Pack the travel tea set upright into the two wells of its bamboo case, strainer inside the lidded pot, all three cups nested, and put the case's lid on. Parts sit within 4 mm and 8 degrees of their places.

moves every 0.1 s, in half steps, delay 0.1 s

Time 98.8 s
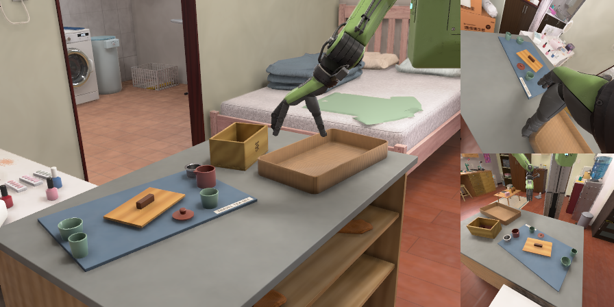C520 R539595538500600500403500525096t515488623i521606624m504606625r487607622e607497567

hold
Rm500498500
Ri498500500m500481499r500489501
Ri496500500m500456485r500458494
Ri495500500m502446462r502437467
Rm502461457r503451448
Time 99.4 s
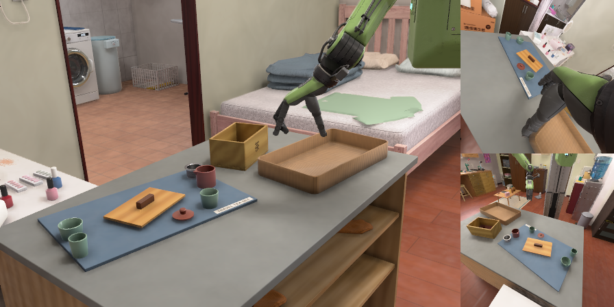C520 R539595538500600500403500525085t515488623i518605624m504570616r487575619e607497567

Ri498500500m502484471r502480459
Rr501497481
Rm500499494r500499493
Rt500501500i500499500m500500495r500500495
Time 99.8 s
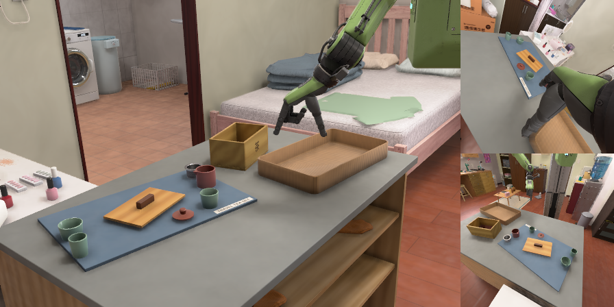C520 R539595538500600500403500525072t515488623i515605624m506544579r490540571e607497567

R493498512501504503500t500509501i500491501
R484498530503510508500t500514501i500488501
R475496552502518514500t500515501i500485501
R469496570503526519500t500513500i500488500
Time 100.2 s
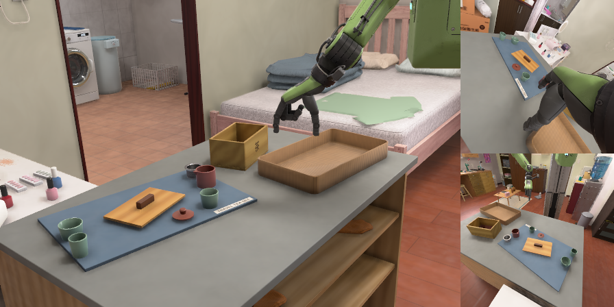C520 R537594543496600501405496530055t515499624i515594625m506544574r490540567e609499567

R470498579504528521500t500506500i500493500r500500499
R472500577502530521500t501518499i501482499m500500497r500500497
R475504572499530522500t500502500i500499500m501500500r500501500
R477508568499530522500m500500501r500500501
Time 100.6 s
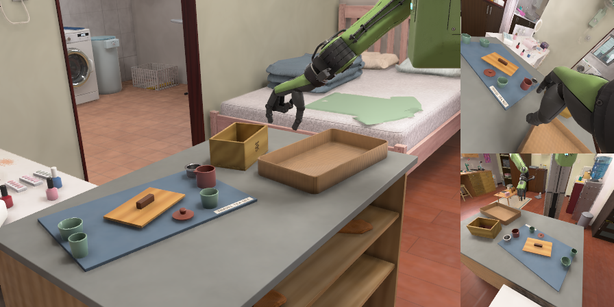C520 R530594560482598505415482549030t516515624i516577625m506544573r490540565e619510563

R477514562496530520500i499508500
R478520556494530519500
R475530546492530518500
R471536535487530519500
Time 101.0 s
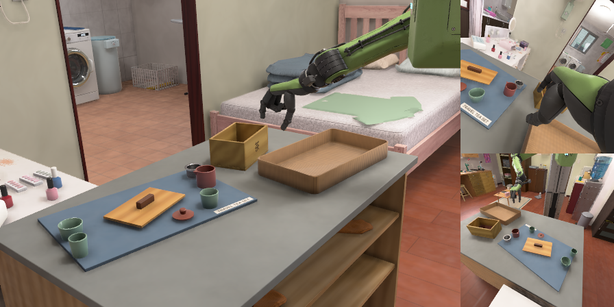C520 R525597573469595507432473568039t515510624i515584625m506544574r490540566e626528555

R465544524485528520500
R458550510482526516500
R448554495480526515500
R437556479476522516500
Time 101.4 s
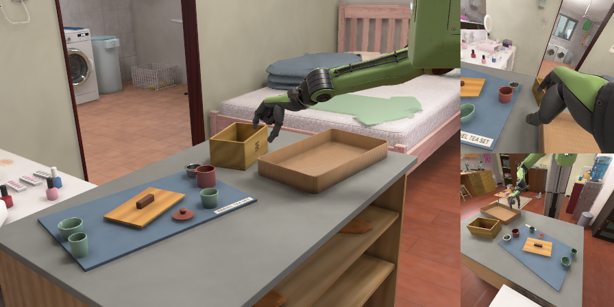C520 R516609576456590502454476585039t515510624i515584625m506544574r490540566e619556539

R429554462476518516500
R425550452476512514500
R425542443477508512500
R427534437478506510500
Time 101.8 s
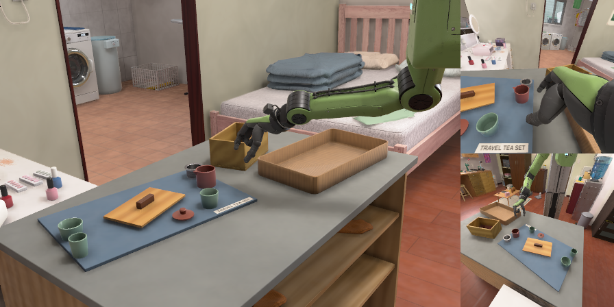C520 R499620566446584491465488593039t515510624i515584625m506544574r490540566e603570524

R430526436481504509500
R433520438482502507500
R445514445487500505500
R461508459489500504500
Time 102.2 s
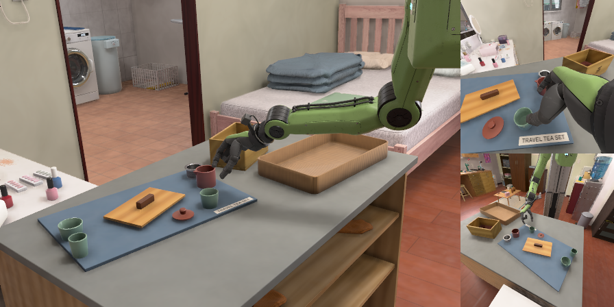C520 R486625554442579482467497595039t515510624i515584625m506544574r490540566e592574516

R478502475
R491500492
hold
hold
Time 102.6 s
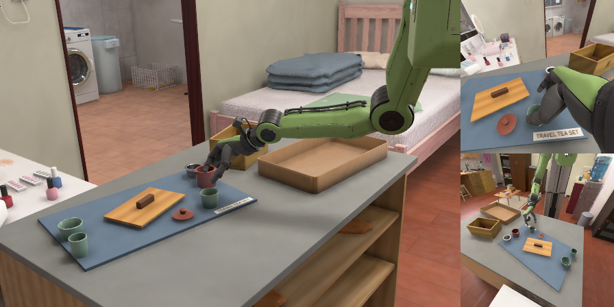C520 R481625549441578479467500595039t515510624i515584625m506544574r490540566e587575512

R501502498
R498516495500498500500
R496534494
R497544497500498500500
R498544499500498500500
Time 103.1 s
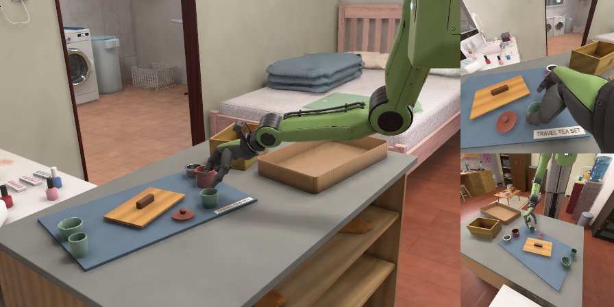C520 R481629549441578479466500594039t515510624i515584625m506544574r490540566e586576511

R500538500500498500500
R500528500
R500512500
hold
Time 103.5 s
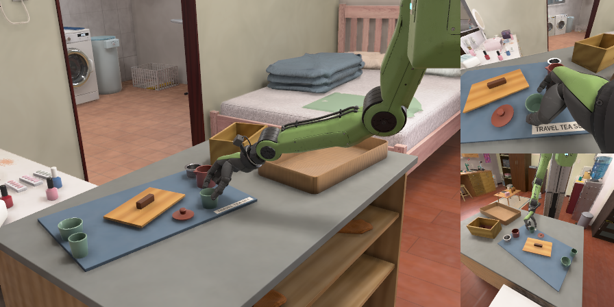C520 R481637548441578478465500594039t515510624i515584625m506544574r490540566e582575510

R502500501
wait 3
Rt500506500i500494500
hold
Ri500494500
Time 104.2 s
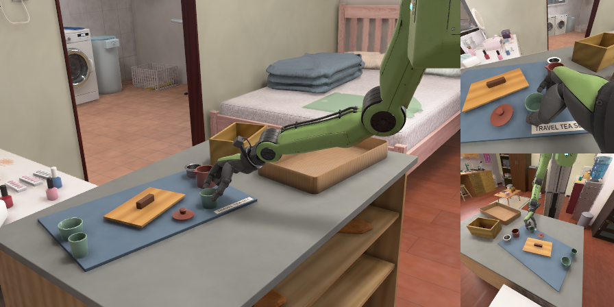C520 R481638548441578478465500594037t515511624i515583625m506544574r490540566e582575510

Rt500503500i500495500
Rt500503500i500495500
Rt500501500i500498500
Rt500506499i500495499m500500498r500501498
Rt500511499i501490499m500500497r500500497
Ri501490499m500500497r500500497
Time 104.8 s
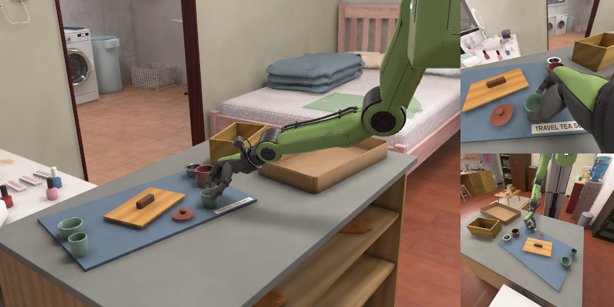C520 R481638548441578478465500594030t515516624i515577625m506544573r490540565e582575510

Rt501512499i501488499m500500497r500500497
Rt501512498i501487498m500500497r500500497
Rm500500497r500500497
Rm500500497r500501497
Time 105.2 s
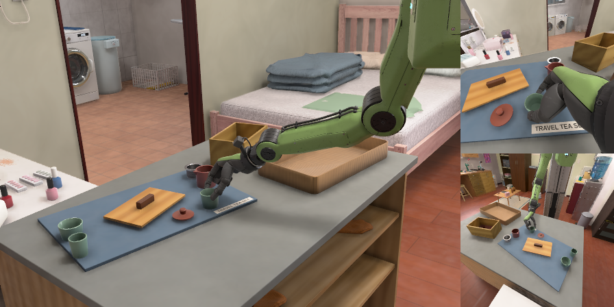C520 R481638548441578478465500594029t515517624i515576625m506544569r490540561e582575510

R500492500
R500476500i502488498m500500497r500501497
R501454503500502500500
R502430505500504500500m500500497r500501498
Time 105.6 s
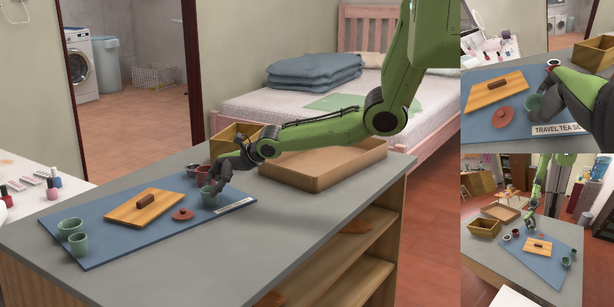C520 R481634549441578478465500594029t515516624i515576625m506544566r490542557e583576510

R506414511500506500500
R509408519500510500500
R514410528500514500500m500501499r500501499
R516412538500516500500
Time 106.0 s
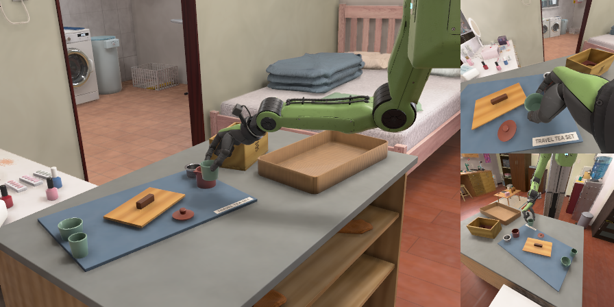C520 R482616552440578482472500596029t515516624i515576625m506544563r490542556e589575514

R520420548500520500500
R523426556500522500500
R526434564500524500500
R529440569500528500500
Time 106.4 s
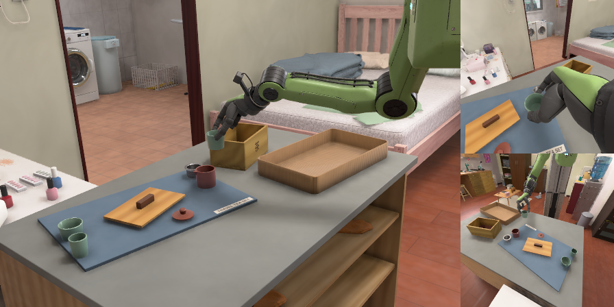C520 R487598564438578491487500599029t515516624i515576625m506545563r490543555e593570524

R531448575500530500500
R534456581500532500500
R535466579500530500500
R532474575500528500500
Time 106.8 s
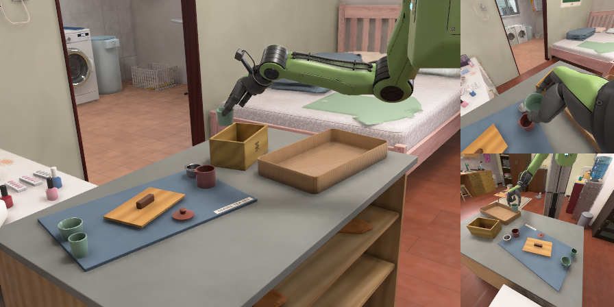C520 R494588581437578506510500600029t515516624i515576625m506545563r490543555e594563535

R528482565500524500500
R520490548500518500500
R513496530500510500500
R507498514
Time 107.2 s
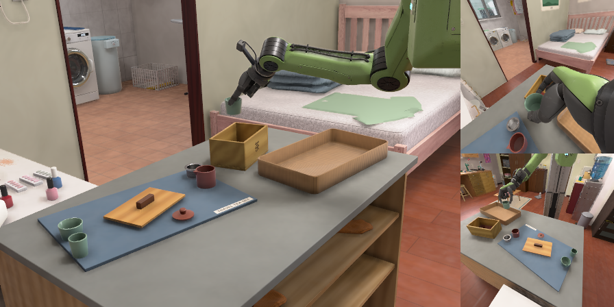C520 R500585593439578516525501597029t515516624i515576625m506545563r490543555e594558540

hold
hold
R501498498500500500500
Rt502512498 B500500502
B500500510
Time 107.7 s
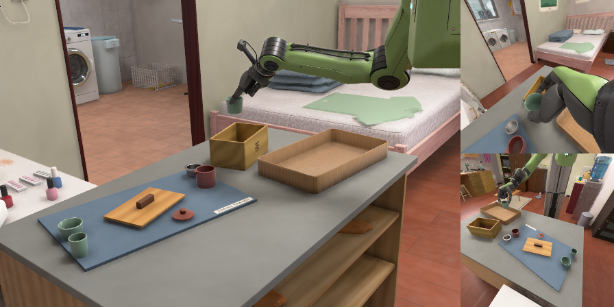C520 R500585594439577516526500597029t515516624i515576625m506545563r490543555e594558541

B500500521
R496500498 B500500533
B500500543
R497498497 B500500552
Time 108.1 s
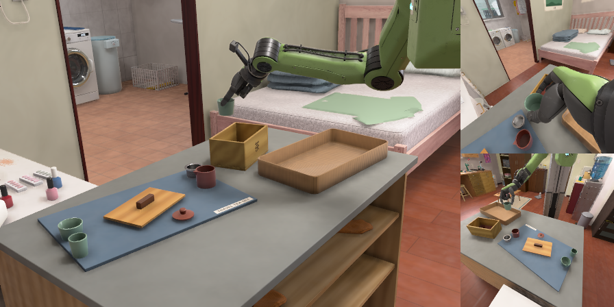C520 R492585588438577513521500598029t516516624i515576625m506545563r490543555e588558541

B500500559
R499498497 B500500566
B500500571
B500500575
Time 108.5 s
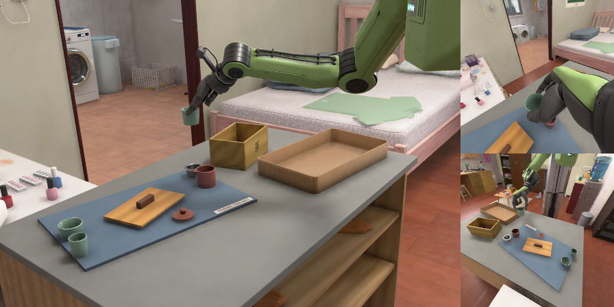C520 R463585562437577500500500600029t516516624i515576625m506545563r490543555e565558534

B500500578
B500500579
B500500578
B500500576
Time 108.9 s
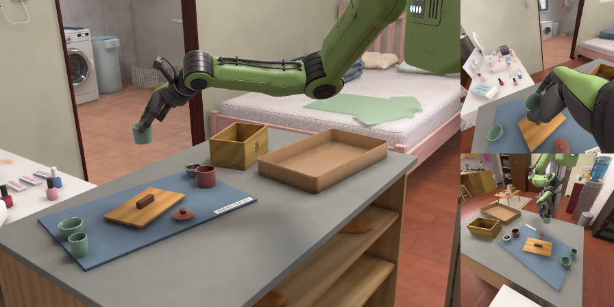C520 R440585531438578487480500598029t516516624i515576625m506545563r490543555e548558526

B500500572
B500500566
B500500560
B500500551
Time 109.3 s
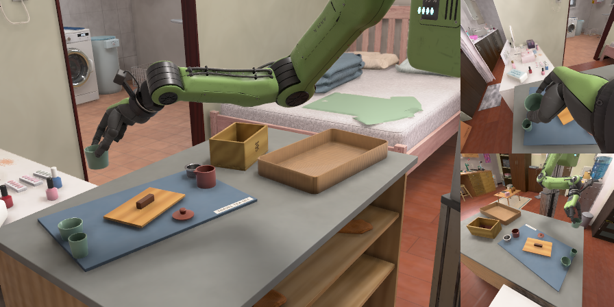C520 R423585493443578474459500591029t516516624i515576625m506545563r490543555e530558512

B500500542
B500500532
R501500503 B500500522
B500500511
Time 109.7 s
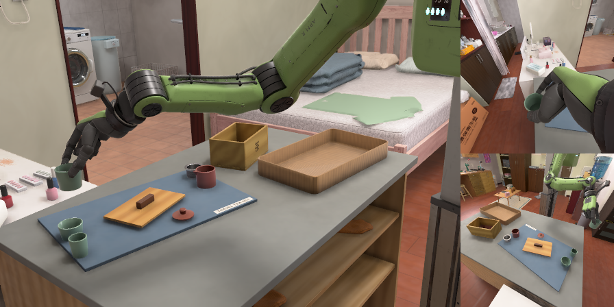C520 R418585469447578466447500585029t516516624i515576625m506545563r490543555e520558502

R501500503
hold
hold
hold
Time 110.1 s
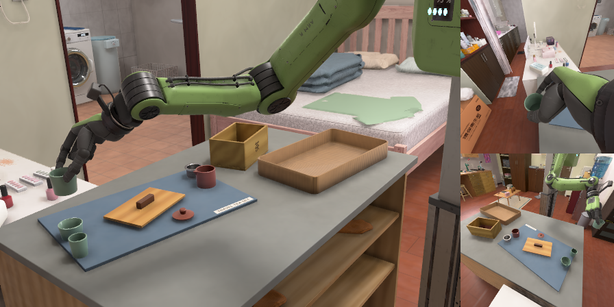C520 R417585465447578465445500584029t516516624i515576625m506545563r490543555e519558500

hold
R500502500
R500512500e500512500
R500524500e500526500
R501534498e500536500
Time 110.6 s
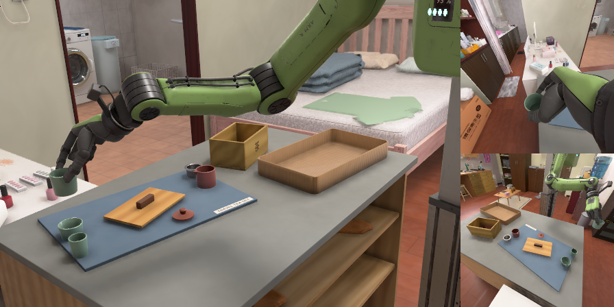C520 R417586466447577465445500584029t516516624i515576625m506545563r490543555e519558500

R501542498e500540500
R501552498e503544499
R500552500e503546499
R500548500e500544500
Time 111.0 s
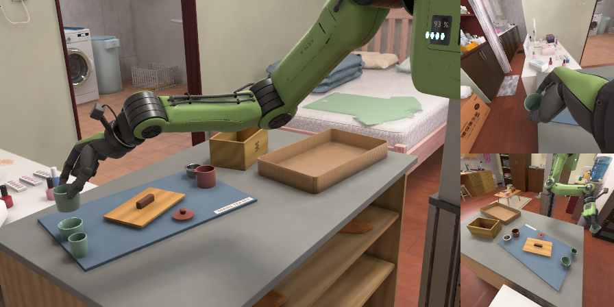C520 R417596466447578465445501584029t516516624i515576625m506545563r490543555e519567500

R501542498e500544500
R501544498e500544500
R501544498e500544500
R501544498e500544500
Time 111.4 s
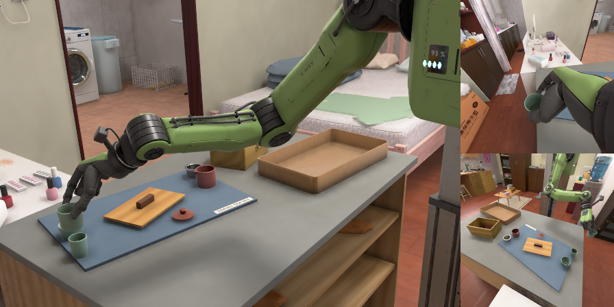C520 R417606466448578465445501584029t516516624i515576625m506545563r490543555e519577500

R501544498e500544500
R500546500e500544500
R500546500e500544500
R501544498e500544500
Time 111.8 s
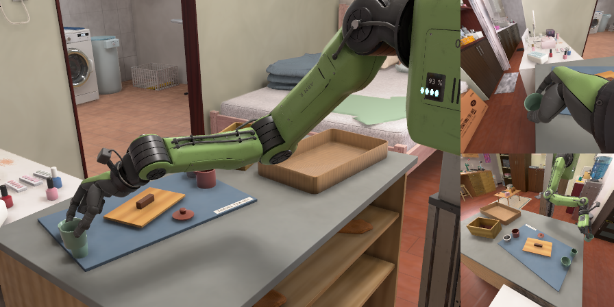C520 R417616466448578465445501584029t516516624i515576625m506545563r490543555e519587500

R501542498e500544500
R501542498e500544500
R500538500e500542500
R500530500e497538501
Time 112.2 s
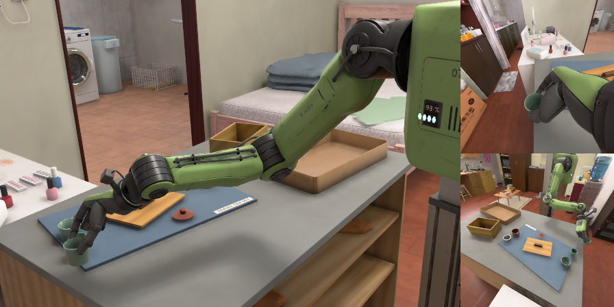C520 R417626466447578465445501584029t516516624i515576625m506545563r490543555e519597500

R501516498e497524501
hold
hold
hold
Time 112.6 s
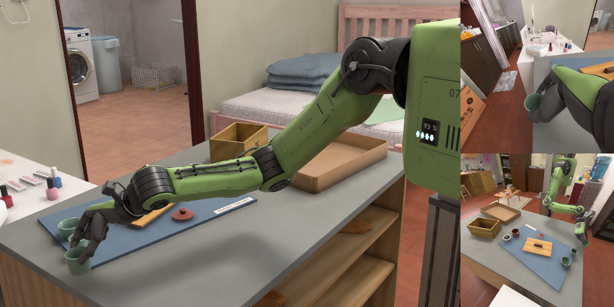C520 R417630465447577465445500584029t516516624i515576625m506545563r490543555e519603500

hold
R495484515500508500500
R488466532500520500500
R475460557500528500500
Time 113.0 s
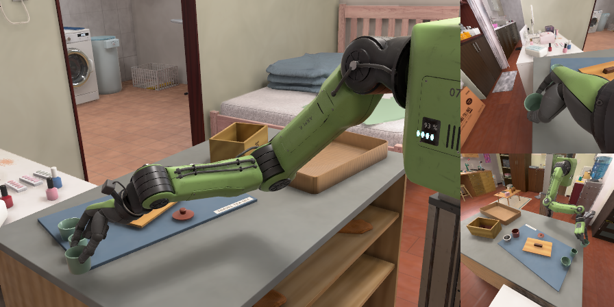C520 R417629467446577467447500585029t516516624i515576625m506545563r490543555e519602501

R467468580500534500500
R461478594500536500500
R459486598500534500500
R459492602500530500500
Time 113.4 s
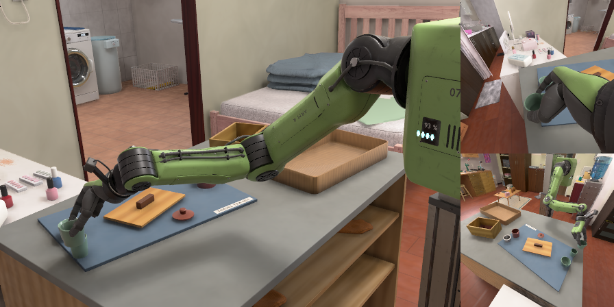C520 R410622483440577480469501595029t516516624i515576625m506545563r490543555e512596502

R460498600500526500500
R462506597500518500500
R466516588500512500500
R479524563
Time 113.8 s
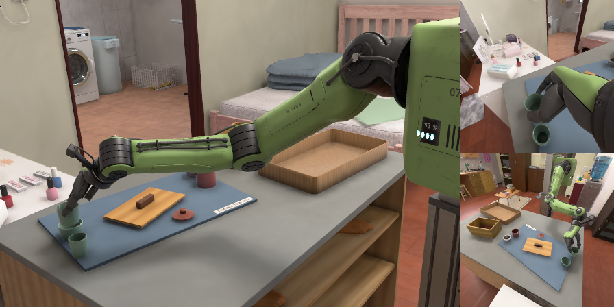C520 R401622505438578491488501599029t516516624i515576625m506545563r490543555e506590501

R491528535502498501500
R498518514
R500506504
hold
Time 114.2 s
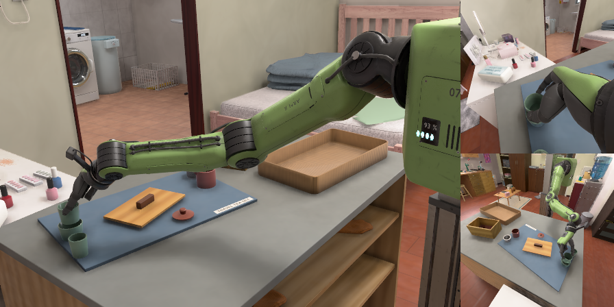C520 R397627514437578492489501599029t516516624i515576625m506545563r490543555e504588501

hold
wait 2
R501498498
hold
hold
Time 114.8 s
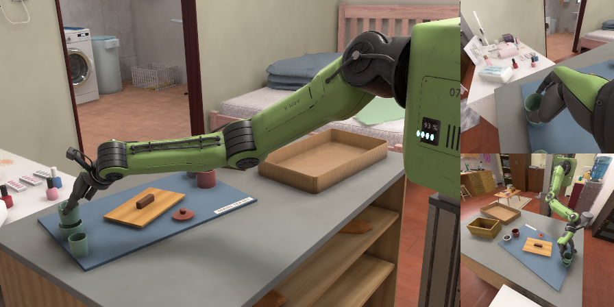C520 R397627514437578492489501599029t516516624i515576625m506545563r490543555e504588501

hold
R501476498500504500500
R500450500500510500500
R502426514499518502500
R508420532500524500500
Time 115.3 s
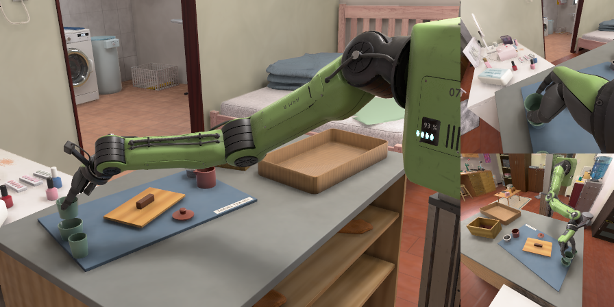C520 R397622514437578494492501600029t516516624i515576625m506545563r490543555e503587501

R510434552500526500500
R513456565500526500500
R513478560500520500500t500512499
R509492543500514500500
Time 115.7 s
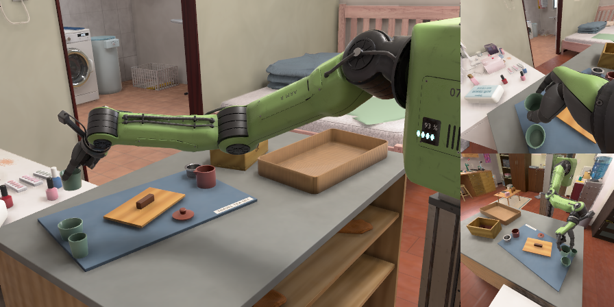C520 R399608525437577506511501599029t516516624i515576625m506545563r490543555e500580503

R506498522
R504498506
hold
hold
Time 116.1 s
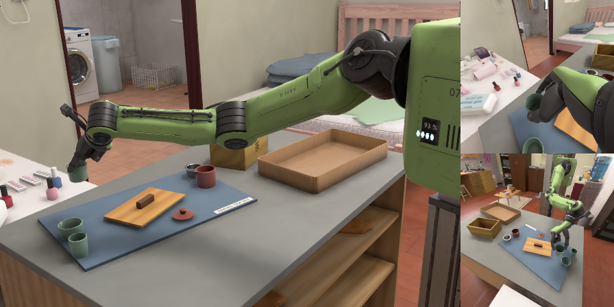C520 R401607531437577510517501599029t515516625i515576625m506545563r490543555e500578505

R497498481500494500500
R494502460500488500500
R488528442500480500500
R487554435500472500500
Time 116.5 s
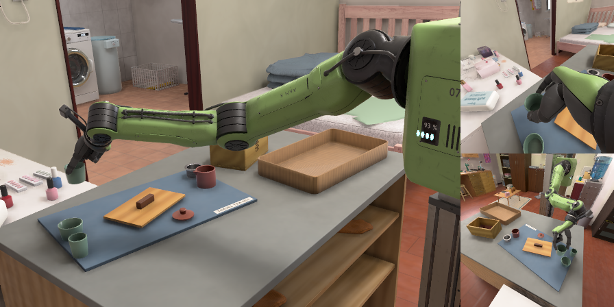C520 R400607527437577508513501599029t515516625i515576625m506545563r490543555e500579504

R489570445500472500500
R491572461500474500500
R494562478500480500500
R498544490500488500500
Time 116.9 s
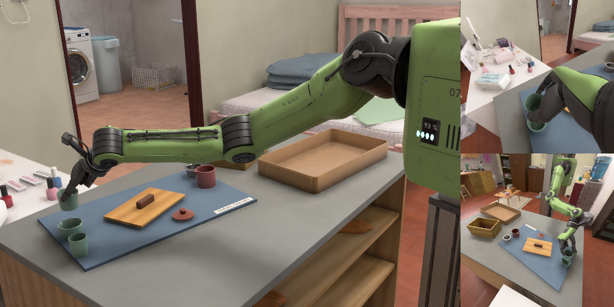C520 R397621515437577495493500600029t515516625i515576625m506545563r490543555e503586501

R501524498
hold
hold
hold
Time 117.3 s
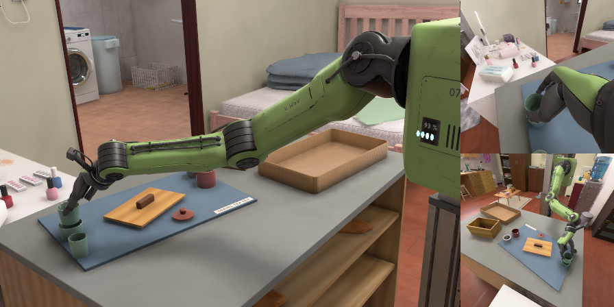C520 R397627514437578492488500599029t515516625i515576625m506545563r490543555e504588501

R499474497500504500500
R500448500500510500500
R502426514500518500500
R508420532500524500500
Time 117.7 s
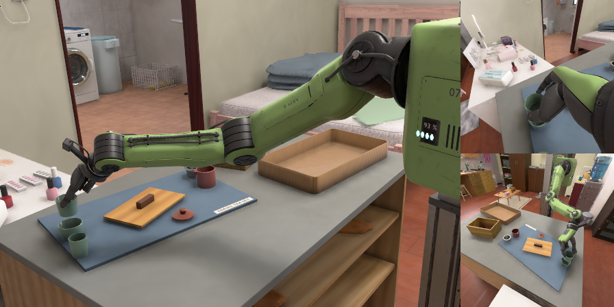C520 R397620515437578495493500600029t515516625i515576625m506545563r490543555e503587501

R512432553500526500500
R513456565500524500500
R513478560500520500500
R509492543500514500500t502513498
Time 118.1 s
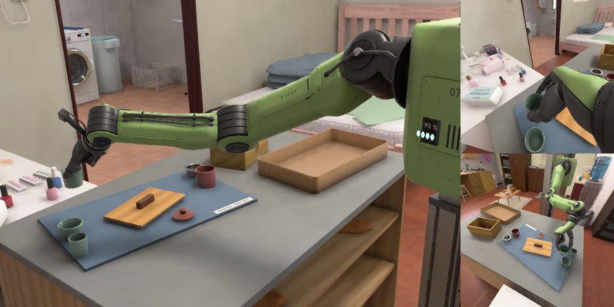C520 R399607527437577507512500599029t515516625i515576625m506545563r490543555e500580503

R506498522
hold
hold
R502500501
hold
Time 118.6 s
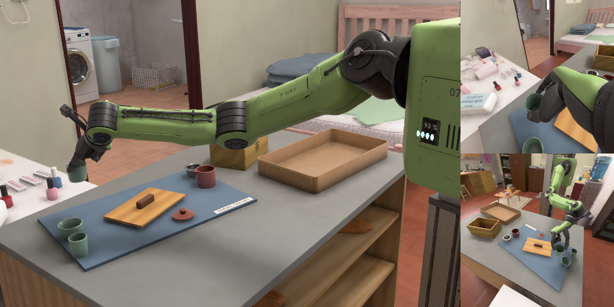C520 R400607531438578510516500599029t516516624i515576625m506545563r490543555e500578505

hold
R498498479500496500500
R494502460500488500500
R490526443502480501500
R489554436500474500500
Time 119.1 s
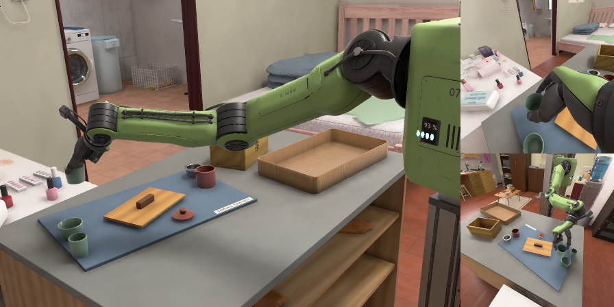C520 R400607527437578507512500599029t516516624i515576625m506545563r490543555e500579504

R489570445500472500500
R491572461500474500500
R494560478500482500500
R498544490499488502500
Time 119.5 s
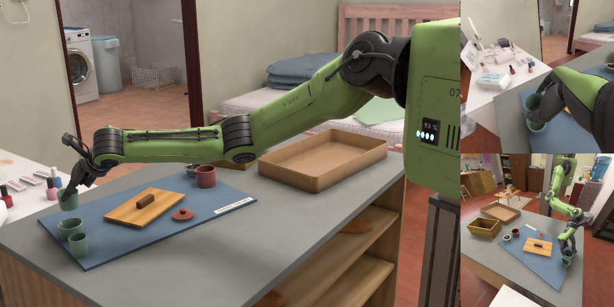C520 R397621515437578495492500600029t516516624i515576625m506545563r490543555e504586502

R499524497
hold
R501498498500500500500
R501498498
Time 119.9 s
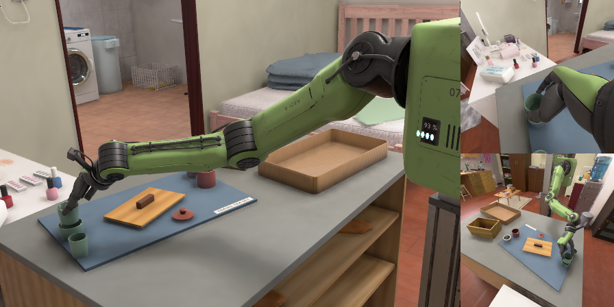C520 R397627514437577492487500599029t516516624i515576625m506545563r490543555e505588501

R500496500
R500476500500504500500
R500450500500510500500
R502428514500518500500t500512498
